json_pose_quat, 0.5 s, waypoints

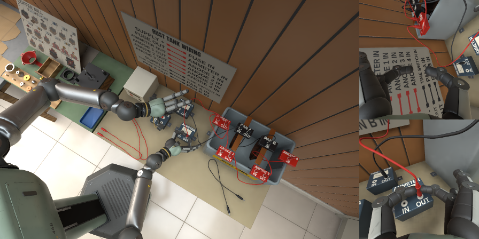R 687 55 836, 93 18 -33, 17 -98 -6, 5, tips 0 -14 128, 23 78 145, 0 9 132, -23 78 145. L 691 145 1081, 87 -24 -42, -42 8 -91, 22, tips 0 21 129, 23 -102 129, 0 -19 130, -23 -102 130. Base. Camera 545 -120 1969, 13 24 -96, 87 -49 -1
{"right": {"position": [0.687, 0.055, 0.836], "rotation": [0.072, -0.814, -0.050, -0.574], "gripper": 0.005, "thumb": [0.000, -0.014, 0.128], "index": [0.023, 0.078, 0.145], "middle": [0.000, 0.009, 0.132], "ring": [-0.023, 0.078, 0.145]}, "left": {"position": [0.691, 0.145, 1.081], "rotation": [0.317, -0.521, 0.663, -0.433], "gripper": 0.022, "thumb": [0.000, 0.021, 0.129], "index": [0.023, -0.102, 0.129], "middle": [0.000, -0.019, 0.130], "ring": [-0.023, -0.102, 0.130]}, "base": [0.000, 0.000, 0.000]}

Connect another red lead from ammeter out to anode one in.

{"right": {"position": [0.685, 0.053, 0.826], "rotation": [0.073, -0.803, -0.051, -0.589], "gripper": 0.000, "thumb": [0.000, 0.005, 0.114], "middle": [0.000, -0.021, 0.107]}, "left": {"index": [0.023, -0.103, 0.129], "middle": [0.000, -0.020, 0.131]}}
